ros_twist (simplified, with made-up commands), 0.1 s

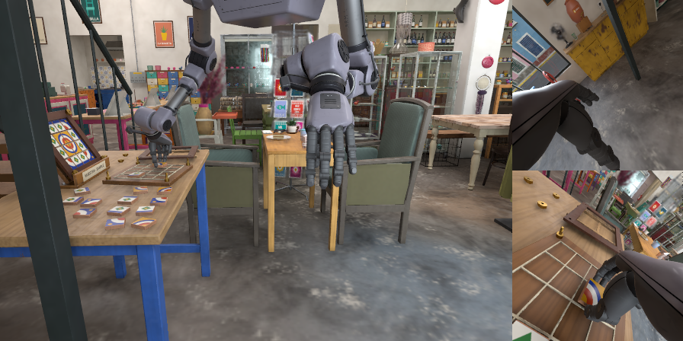R 11 -557 831, 0 0 -100, -85 -53 0, 43, tips 15 18 124, 23 76 125, 5 76 126, -12 43 56, -28 40 50. L 280 320 1005, 0 0 -100, -86 -50 0, 96, tips 15 12 123, 26 -105 124, 5 -106 125, -16 -106 122, -40 -102 103. Base. Camera 783 589 1162, -75 -61 -27, -63 78 -1

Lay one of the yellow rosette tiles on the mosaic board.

right_twist: {linear: {x: -0.006, y: 0.001, z: -0.010}, angular: {x: 0.01, y: 0.01, z: -0.03}}
right_gripper: {position: 0.029}
right_thumb: {thumb_x: 0.000, thumb_y: 0.000, thumb_z: 0.000}
right_index: {index_x: 0.000, index_y: 0.000, index_z: 0.000}
right_middle: {middle_x: 0.000, middle_y: 0.000, middle_z: 0.000}
right_ring: {ring_x: 0.000, ring_y: 0.000, ring_z: 0.000}
right_little: {little_x: 0.000, little_y: 0.000, little_z: 0.000}
left_twist: {linear: {x: 0.000, y: 0.000, z: 0.000}, angular: {x: 0.00, y: 0.00, z: 0.00}}
left_gripper: {position: 0.096}
left_thumb: {thumb_x: 0.000, thumb_y: 0.000, thumb_z: 0.000}
left_index: {index_x: 0.000, index_y: 0.000, index_z: 0.000}
left_middle: {middle_x: 0.000, middle_y: 0.000, middle_z: 0.000}
left_ring: {ring_x: 0.000, ring_y: 0.000, ring_z: 0.000}
left_little: {little_x: 0.000, little_y: 0.000, little_z: 0.000}
cmd_vel: {linear: {x: 0.000, y: 0.000}, angular: {z: 0.00}}
